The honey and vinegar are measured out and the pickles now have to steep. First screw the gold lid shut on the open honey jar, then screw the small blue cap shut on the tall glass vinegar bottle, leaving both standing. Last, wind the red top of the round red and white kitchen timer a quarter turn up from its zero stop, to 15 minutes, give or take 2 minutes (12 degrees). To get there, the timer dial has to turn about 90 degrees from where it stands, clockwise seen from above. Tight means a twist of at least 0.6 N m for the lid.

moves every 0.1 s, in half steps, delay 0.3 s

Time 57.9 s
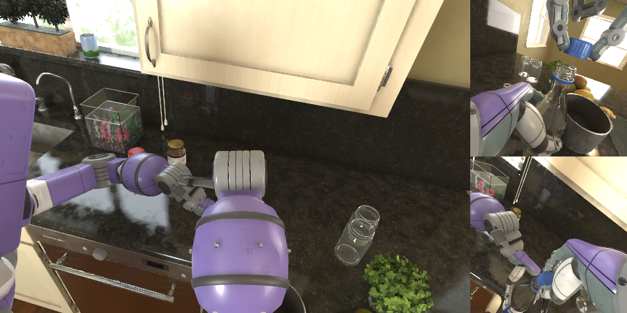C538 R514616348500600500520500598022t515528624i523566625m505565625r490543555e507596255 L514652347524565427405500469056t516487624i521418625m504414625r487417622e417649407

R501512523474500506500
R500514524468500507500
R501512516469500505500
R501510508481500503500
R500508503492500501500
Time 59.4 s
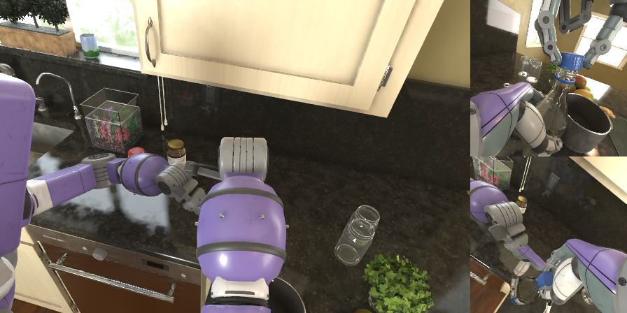C538 R514620348497599487520514597023t513528624i524566625m507566625r490543555e507595264 L514653347523564427405500470056t516487624i521418625m504414625r487417622e417649407

Rt505529489m498484493
R500502500502500501500
R500500500
hold
hold
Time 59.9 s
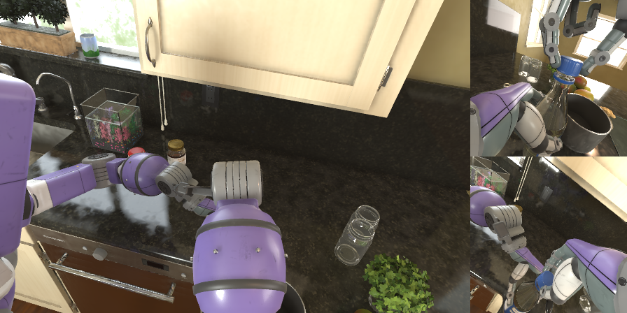C538 R514621349500600500520500598023t514528624i524566625m506566625r490543555e509599255 L514652347523564427405500469056t516487624i521418625m504414625r488417622e417649407

R500502500
R500504500500502500500
R502506501500508500500
R502508501500516500500 L499502502500498500500
R499506502500532500500e493484493 L499500502500494500500
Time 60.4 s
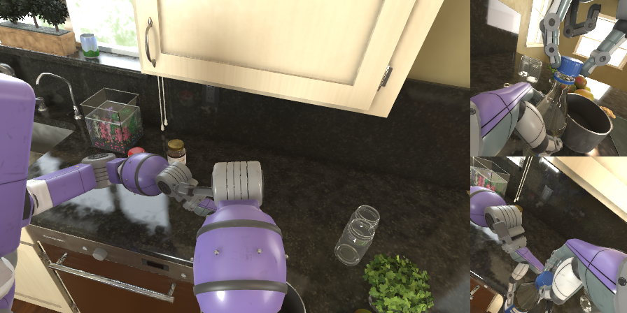C538 R514622348500600500520500598022t515528624i524566625m506565625r490543555e509599255 L514652347523564427405500469056t516487624i521418625m504414625r488417622e417649407

R497504500500548500500 L499500502499492502500
R499506502498564499500 L499502502499490502500
R500506500498574499500 L499502502500486500500
R500504500500580500500 L499502502500486500500
R500504500500582500500e486474549 L500502500499486502500
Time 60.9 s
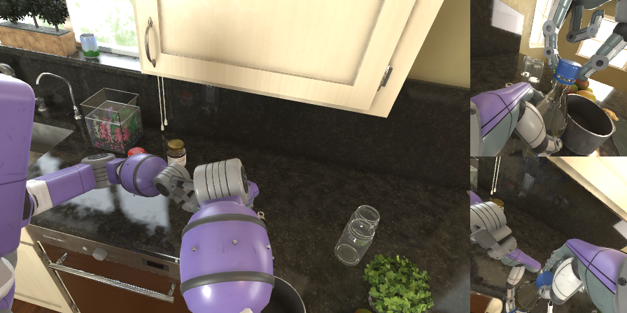C538 R514623349499600500542500591022t515528624i524566625m506565625r490543555e507596254 L514652347526564428406500466056t516487624i521418625m504414625r488417622e416650407

R500506503498582499500 L500502500499486502500
R500506503498582499500 L500502500500486500500
R499504502498582499500 L498502499500486500500
R499504502499582502500e465470568 L498502499499486502500
R499504502499580502500 L498502499499486502500
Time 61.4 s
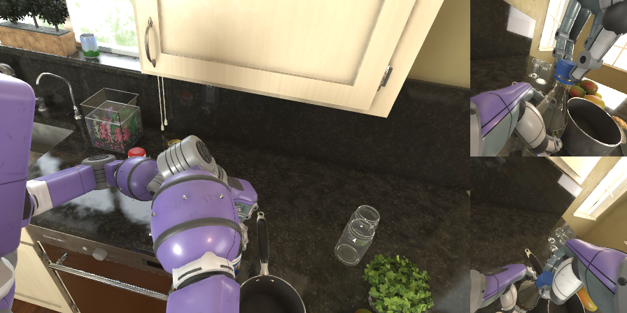C538 R514623349500600501592500540022t515528624i524566625m506565625r490543555e503588264 L514653347534564432411500455056t515487624i521418625m504414625r488417622e416650407

R499504502498580499500 L498500499499486502500
R499504502498580499500 L500502497499486502500
R499504502499578502500e459488566 L500502497500488500500
R499504502499572502500e446476560 L500500497500488500500
R497504500499564502500e445478554 L497500498497488500500
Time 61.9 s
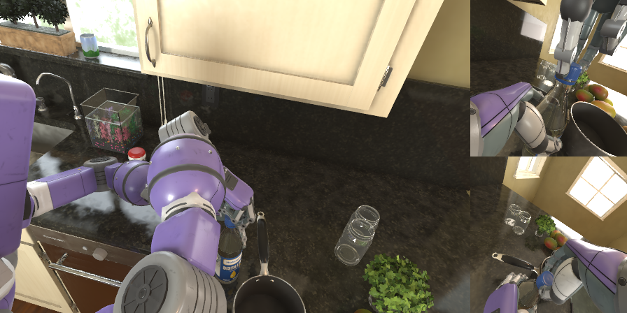C538 R514623349500600501591500458022t515528624i524566625m506565625r490543555e495582282 L515653348544565437418500443056t515487624i521418625m504414625r488417622e418652406

R499504502500546500500e459488542 L500500497497492500500
R500504503500528500500e473496528 L500502497500496500500
R499504502500514500500
hold
Lt504468493m501510499r499505499
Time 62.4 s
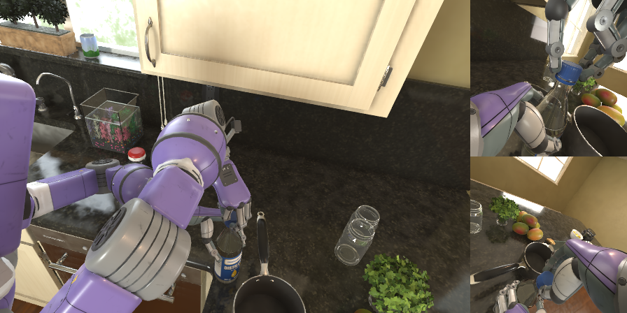C538 R514623349500600500555500416022t515528624i524566625m506565625r490543555e483578297 L515653348549564441423500436056t515487624i521418625m504414625r488416622e419653405

hold
Rt503523493i498488496m500489496
Rt501508498i499496499m500496499
Rt500499500i500501500m500501500
Rt500499500i500501500m500501500
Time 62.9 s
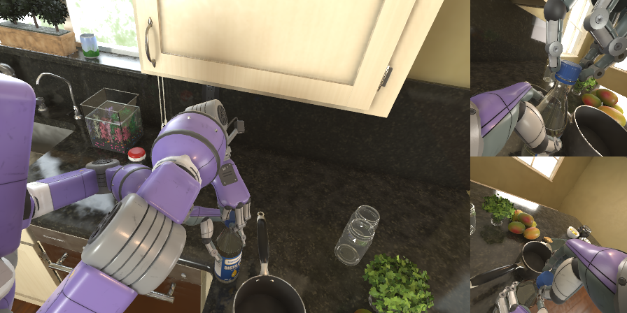C538 R514623349501600500551500414022t515528624i524566625m506565625r490543555e481578299 L515653348550565442424501435056t515487624i521418625m505414625r487416621e419653405

Rt500499500i500502500m500502500
Rt500498500i500502500m500502500
Rt500494500i500506500m500505500r500499502
Rt500489500i500512500m500512500r500499505
Ri500511500r500499505
Ri500505500m500506500r500499505 L500500497
